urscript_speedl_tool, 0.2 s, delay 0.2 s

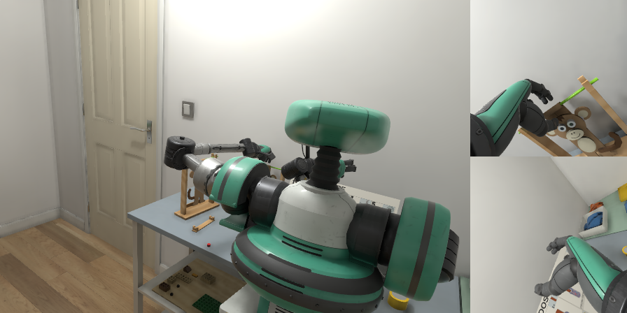R 369 279 1024, 38 9 92, 92 2 -38, 78, tips 15 1 124, 24 93 125, 6 94 125, -10 40 66, -22 39 59. L 174 419 1387, 20 85 49, -47 52 -71, 40, tips 15 -19 124, 23 -73 126, 6 -74 125, -10 -41 60, -22 -40 54. Base. Camera 677, 2 27 96, 100 -8 0

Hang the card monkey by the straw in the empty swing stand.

speedl(in_tool([0.000, 0.000, 0.000, 0.00, 0.00, 0.00]), a=5) # right
rq_move(50) # right
set_thumb([0.000, 0.000, 0.000]) # right
set_index([0.000, 0.000, 0.000]) # right
set_middle([0.000, 0.000, 0.000]) # right
set_ring([0.000, 0.000, 0.000]) # right
set_little([0.000, 0.000, 0.000]) # right
speedl(in_tool([0.000, 0.000, 0.000, 0.00, 0.00, 0.00]), a=5) # left
rq_move(120) # left
set_thumb([0.000, 0.000, 0.000]) # left
set_index([0.000, 0.000, 0.000]) # left
set_middle([0.000, 0.000, 0.000]) # left
set_ring([0.001, 0.000, 0.005]) # left
set_little([0.002, 0.002, 0.012]) # left
set_base([0.000, 0.000, 0.00])
